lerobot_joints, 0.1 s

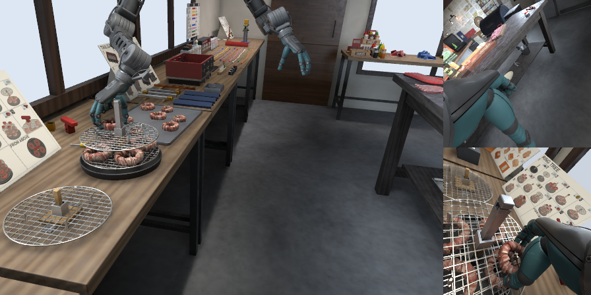R joints -11 28 23 85 -6 -81 87, 315 -661 975, 0 1 -100, -25 -97 -1, 66, tips 15 6 124, 24 87 125, 6 87 125, -10 42 56. L joints 33 18 -53 94 8 -78 53, 562 45 1103, 0 0 -100, -100 0 0, 96, tips 15 12 123, 21 -106 124, 4 -106 125, -13 -107 122. Torso joints 637. Base. Camera 1245 -1207 1368, -58 70 -42, 75 66 5
{"right_j1.pos": -11.5, "right_j2.pos": 27.8, "right_j3.pos": 22.6, "right_j4.pos": 84.6, "right_j5.pos": -6.4, "right_j6.pos": -81.3, "right_j7.pos": 86.5, "right_grip.pos": 69, "right_thumb_x.pos": 14.8, "right_thumb_y.pos": 5.7, "right_thumb_z.pos": 124.3, "right_index_x.pos": 23.5, "right_index_y.pos": 86.6, "right_index_z.pos": 125.5, "right_middle_x.pos": 6.1, "right_middle_y.pos": 86.7, "right_middle_z.pos": 125.5, "right_ring_x.pos": -9.9, "right_ring_y.pos": 42.0, "right_ring_z.pos": 55.7, "left_j1.pos": 33.4, "left_j2.pos": 18.1, "left_j3.pos": -53.0, "left_j4.pos": 94.3, "left_j5.pos": 8.1, "left_j6.pos": -77.7, "left_j7.pos": 53.0, "left_grip.pos": 100, "left_thumb_x.pos": 15.0, "left_thumb_y.pos": 12.0, "left_thumb_z.pos": 123.1, "left_index_x.pos": 21.1, "left_index_y.pos": -105.6, "left_index_z.pos": 124.2, "left_middle_x.pos": 4.0, "left_middle_y.pos": -106.2, "left_middle_z.pos": 125.3, "left_ring_x.pos": -12.6, "left_ring_y.pos": -106.9, "left_ring_z.pos": 121.5, "t1.pos": 637.3, "forward.pos": 0.0, "left.pos": 0.0, "turn_left.pos": 0.0}

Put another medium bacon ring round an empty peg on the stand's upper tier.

{"right_j1.pos": -11.6, "right_j2.pos": 27.9, "right_j3.pos": 22.7, "right_j4.pos": 84.9, "right_j5.pos": -6.3, "right_j6.pos": -81.6, "right_j7.pos": 86.4, "right_grip.pos": 76, "right_thumb_x.pos": 14.8, "right_thumb_y.pos": 0.7, "right_thumb_z.pos": 124.3, "right_index_x.pos": 23.5, "right_index_y.pos": 92.6, "right_index_z.pos": 125.5, "right_middle_x.pos": 6.1, "right_middle_y.pos": 92.7, "right_middle_z.pos": 125.5, "right_ring_x.pos": -9.9, "right_ring_y.pos": 41.0, "right_ring_z.pos": 60.7, "left_j1.pos": 33.4, "left_j2.pos": 18.1, "left_j3.pos": -53.0, "left_j4.pos": 94.3, "left_j5.pos": 8.1, "left_j6.pos": -77.7, "left_j7.pos": 53.0, "left_grip.pos": 100, "left_thumb_x.pos": 15.0, "left_thumb_y.pos": 12.0, "left_thumb_z.pos": 123.1, "left_index_x.pos": 21.1, "left_index_y.pos": -105.6, "left_index_z.pos": 124.2, "left_middle_x.pos": 4.0, "left_middle_y.pos": -106.2, "left_middle_z.pos": 125.3, "left_ring_x.pos": -12.6, "left_ring_y.pos": -106.9, "left_ring_z.pos": 121.5, "t1.pos": 637.3, "forward.pos": 0.1, "left.pos": -0.2, "turn_left.pos": 0.0}
